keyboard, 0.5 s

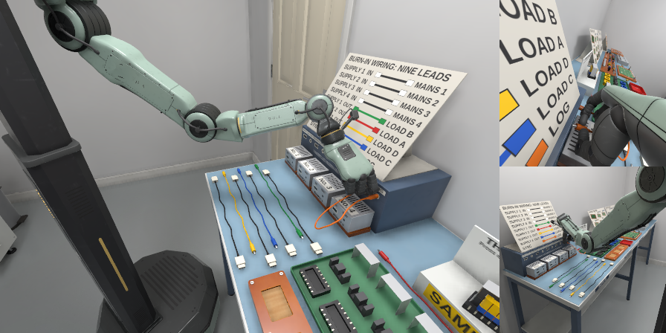R 296 438 550, 27 96 8, 27 0 -96, 0, tips 20 43 128, 28 65 131, 8 55 75, -13 52 67. Base. Camera 547, -2 53 85, 100 4 0

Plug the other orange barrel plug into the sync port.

> s1 thumb 3 8 -7 index 3 -8 -7
